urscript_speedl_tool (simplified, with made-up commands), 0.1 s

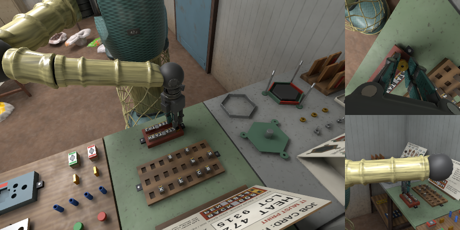R -30 611 492, 0 100 0, 70 0 -71, 23. Base. Camera 1529, -5 76 65, 100 6 0

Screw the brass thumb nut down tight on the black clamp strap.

speedl(in_tool([0.000, 0.000, 0.000, 0.00, 0.00, 0.45]), a=5)
rq_move(230)
set_base([0.000, 0.000, 0.00])
